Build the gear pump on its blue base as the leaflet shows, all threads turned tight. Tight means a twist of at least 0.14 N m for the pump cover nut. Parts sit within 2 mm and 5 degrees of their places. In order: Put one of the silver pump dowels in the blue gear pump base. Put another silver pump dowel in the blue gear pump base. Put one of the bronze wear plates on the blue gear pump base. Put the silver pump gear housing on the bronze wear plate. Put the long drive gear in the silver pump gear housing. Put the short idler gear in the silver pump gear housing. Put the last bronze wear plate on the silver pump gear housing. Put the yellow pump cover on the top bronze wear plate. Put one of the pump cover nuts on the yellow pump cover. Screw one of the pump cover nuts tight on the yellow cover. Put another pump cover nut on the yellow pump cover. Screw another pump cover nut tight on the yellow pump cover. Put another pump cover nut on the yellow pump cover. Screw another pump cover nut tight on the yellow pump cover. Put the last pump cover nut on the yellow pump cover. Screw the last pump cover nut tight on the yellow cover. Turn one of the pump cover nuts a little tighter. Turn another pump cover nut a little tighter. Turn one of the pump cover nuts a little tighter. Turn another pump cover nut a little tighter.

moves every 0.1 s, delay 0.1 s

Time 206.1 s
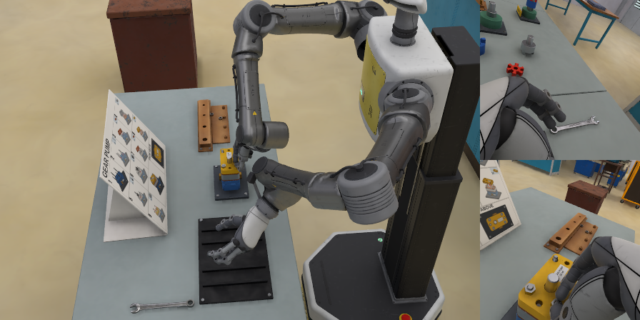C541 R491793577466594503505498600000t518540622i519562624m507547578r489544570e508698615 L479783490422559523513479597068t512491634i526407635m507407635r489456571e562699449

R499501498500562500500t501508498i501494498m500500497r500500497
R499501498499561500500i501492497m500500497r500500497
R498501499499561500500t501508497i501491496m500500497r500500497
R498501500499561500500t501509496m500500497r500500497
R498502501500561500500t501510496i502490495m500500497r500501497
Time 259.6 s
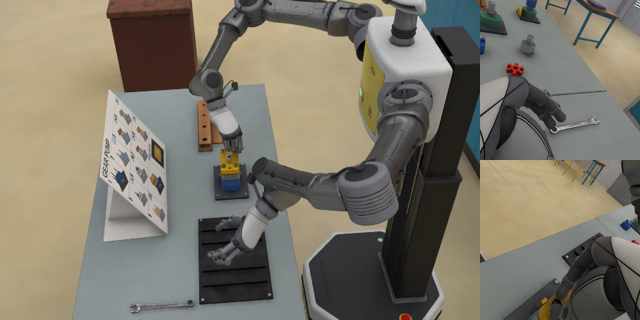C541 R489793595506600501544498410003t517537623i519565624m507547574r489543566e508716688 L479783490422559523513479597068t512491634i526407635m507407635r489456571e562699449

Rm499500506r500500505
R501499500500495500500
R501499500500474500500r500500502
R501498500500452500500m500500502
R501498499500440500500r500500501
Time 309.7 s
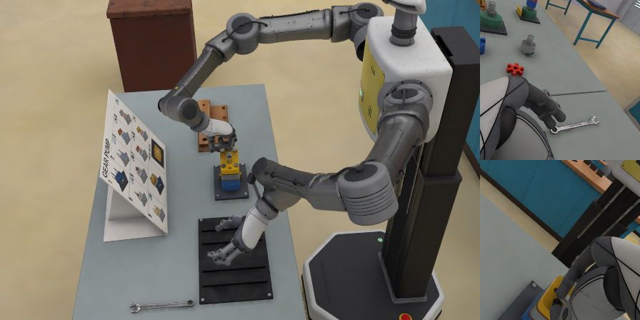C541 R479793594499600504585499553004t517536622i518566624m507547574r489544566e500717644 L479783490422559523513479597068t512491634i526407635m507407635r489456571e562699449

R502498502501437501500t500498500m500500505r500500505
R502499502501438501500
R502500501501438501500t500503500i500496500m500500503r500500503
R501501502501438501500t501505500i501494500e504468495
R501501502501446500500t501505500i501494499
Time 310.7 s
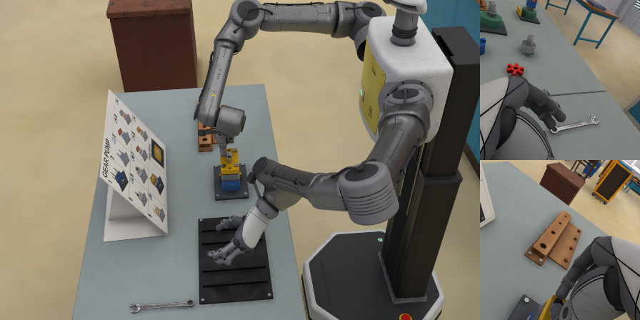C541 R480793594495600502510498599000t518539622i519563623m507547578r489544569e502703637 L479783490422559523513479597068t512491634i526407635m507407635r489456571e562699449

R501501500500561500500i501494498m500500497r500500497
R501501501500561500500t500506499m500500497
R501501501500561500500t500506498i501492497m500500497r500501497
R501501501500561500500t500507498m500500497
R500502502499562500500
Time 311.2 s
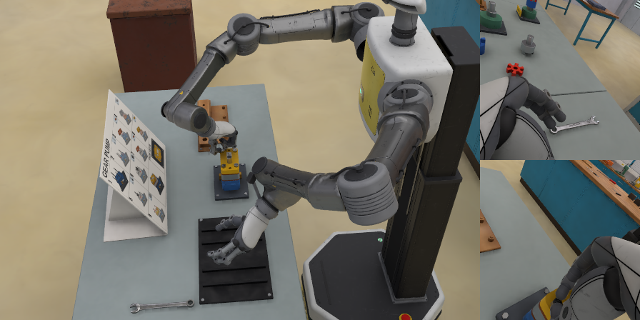C541 R479793594499600506593498538000t518540622i519562624m507547573r489545565e500718644 L479783490422559523513479597068t512491634i526407635m507407635r489456571e562699449

R500502502499562500500t501508497i502492496m500501498r500501498
R501501502499555500500t500505499i501494498
R501499502500534500500t500501500i500499500m500500501r500500501
R501498501499514499500t500499500i500501500
Ri500501500
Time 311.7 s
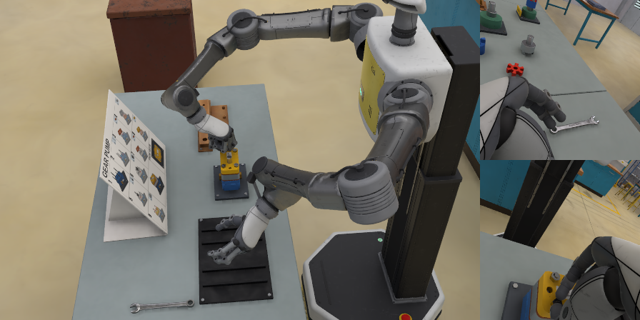C541 R479793594504600505594498465000t518539622i519563624m507547572r489545565e501722661 L479783490422559523513479597068t512491634i526407635m507407635r489456571e562699449

Rt500499500i500502500
R501499502500500500500t499496500i499504500m500500503r500499502
Rm500500505r500499504
Rm499500505r500499505
R502499501500491500500
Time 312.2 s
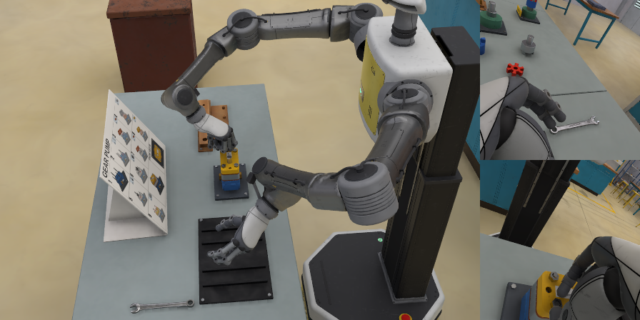C541 R479793594504600504594498465006t517535622i518567624m507547577r489544569e501722662 L479783490422559523513479597068t512491634i526407635m507407635r489456571e562699449

R502498501500468501500m500500502r500500502
R502498500500448501500m500500502r500500501
R502498499500440500500
R502498500501438500500e503481454
R502498501501438501500r500500501
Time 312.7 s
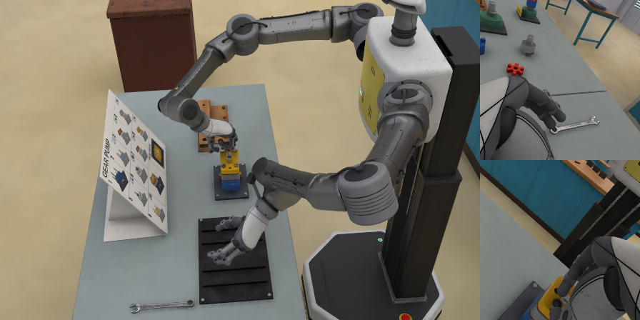C541 R479793594499600504583499555006t517535622i518567624m507547579r489544571e500717644 L479783490422559523513479597068t512491634i526407635m507407635r489456571e562699449

R502499502501437501500
R502500502501438501500
R501500502501438501500t500502500i500497500
R501501502501438501500t501505500i501495500
R502501502501447500500i501495500
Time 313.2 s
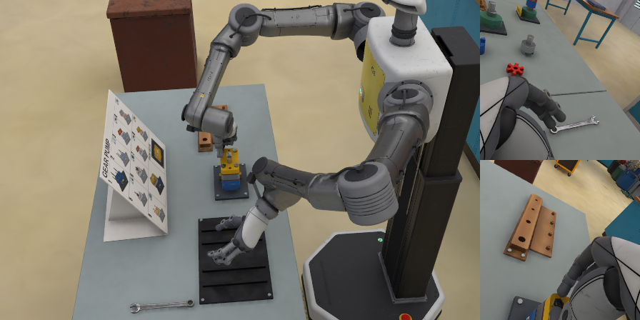C541 R479794594495600501500499600003t517537622i518565624m507547579r489544572e502703638 L479783490422559523513479597068t512491634i526407635m507407635r489456571e562699449

R502500501501471500500t501505500i501494500
R501499501500501500500t500501500i500498499
R500500501500531500500t500504498i500495497m500500499r500500498
R500500500500551500500t500504498m500500497r500500497
R500500500500559500500t501506498i501495498r500500497
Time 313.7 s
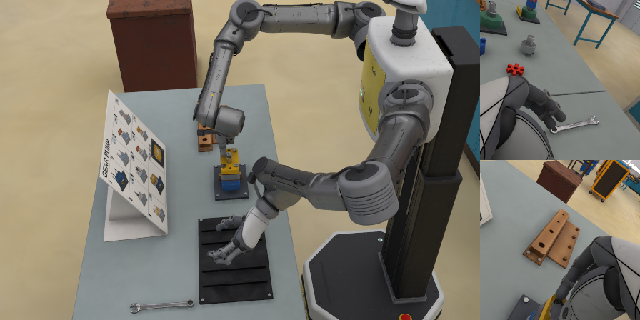C541 R480794594495600502513498599000t518539622i519563624m507547578r489544570e502705637 L479783490422559523513479597068t512491634i526407635m507407635r489456571e562699449

R501501501500561500500t500506499i501494498m500500497r500500497
R501501501500561500500i501493497m500500497r500500497
R501501501500561500500t500507498i501492497m500500497r500500497e498526515
R501501501500561500500t500507497i501491496m500500497r500500497
R501501501499561500500t501508497i502491496m500500497r500501497
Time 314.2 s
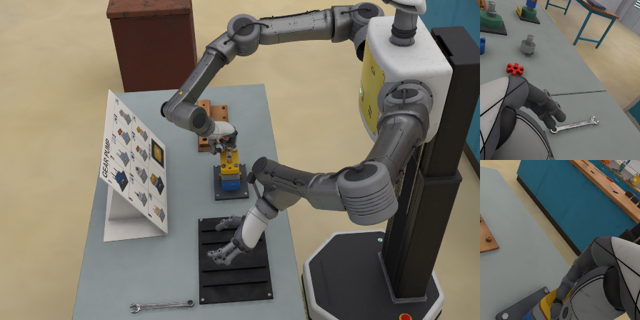C541 R479793594500600506593498536000t518539622i519563624m507547573r489544565e500718644 L479783490422559523513479597068t512491634i526407635m507407635r489456571e562699449

R501502501499561500500
R500501502499553500500t500505499i501495498
R501499502499532500500t500501500i500499500m500500501r500499501
R501498502499503500500t500499500i499501500m500500502r500499502
R501498501500471500500
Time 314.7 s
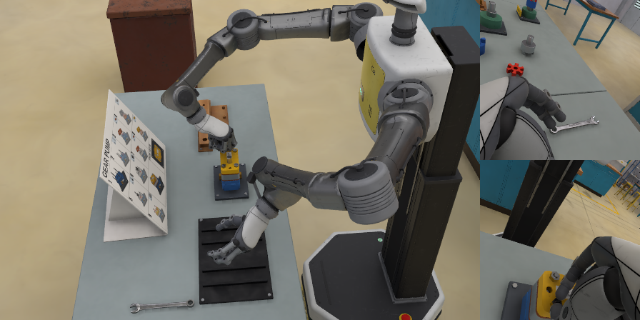C541 R479793594503600505595499470000t518539622i519562624m507547572r489544564e501722660 L479783490422559523513479597068t512491634i526407635m507407635r489456571e562699449

R502498500500449500500t500498500i500502500
R503498499500440500500i500502500
R502498500501438500500t499497500i499504500m500500501r500500501
R502498502501438500500i499503500m500500502r500500503
R502498503501438501500m500500505r500500504
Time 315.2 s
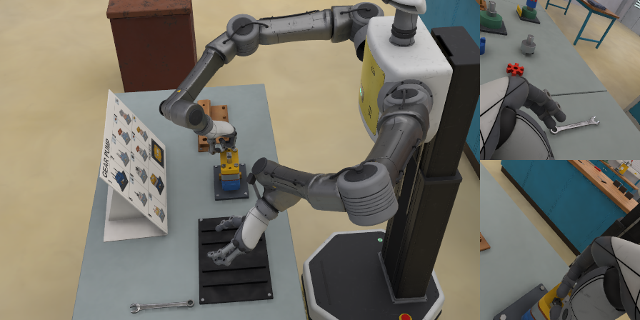C541 R479793594498600504577499564005t517536622i518567624m507547574r489544566e501715641 L479783490422559523513479597068t512491634i526407635m507407635r489456571e562699449

R502499502501438501500t500499500m500500505r500500504e504470483
R501500502501438501500t500502500i500497500m500501505r500500504
R501501501501438500500t501504500i501495500
R501501502501448500500i501494500
R502500502500471501500t501504500i501494499
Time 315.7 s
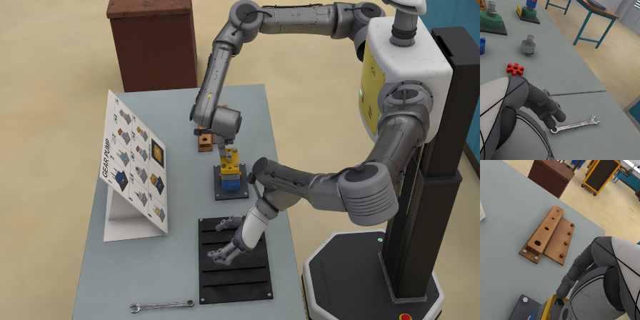C541 R480794594495600501477498597001t518538622i519563624m507547580r489544572e502701639 L479783490422559523513479597068t512491634i526407635m507407635r489456571e562699449

R502499501500500501500t500501500i500498499
R501500500500531500500t500504498i500495497m500500498r500500498
R500501500500551500500t500505498m500500496r500500497
R500501500500560500500i501495498r500500497
R500501501500562500500t500505499i501494498m500500497r500500497
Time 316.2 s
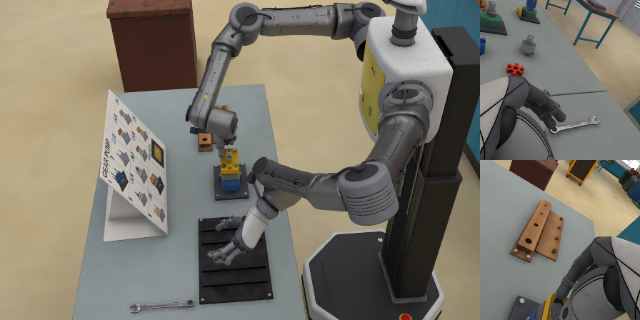C541 R480794594496600504543498590000t518539622i519563624m507547577r489544569e501708637 L479783490422559523513479597068t512491634i526407635m507407635r489456571e562699449

R501501501499562500500t500506498i501493497m500500497r500500497
R501501501499561500500t500506498i501492496m500500497r500500497
R500501501499561500500t500507498m500500497r500500497
R500501501500561500500t500508498i501492497m500500497r500501497e498519533
R500501502500561500500t501508497i502491496m500500497
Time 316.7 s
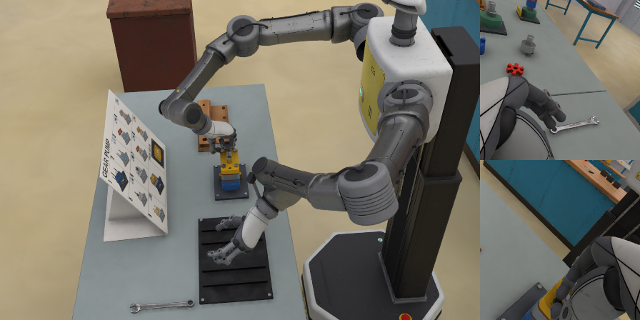C541 R479794594501600506600499504000t518540622i519563624m507548572r489544564e500720649 L479783490422559523513479597068t512491634i526407635m507407635r489456571e562699449

R500500502499553499500t500505499i501494498m500500499r500500499
R501498502499532499500t500501500i500499500m500500501r500499501
R501496502499513499500t500499500i500501500m500500502r500499502
hold
Rt500498500i500502500
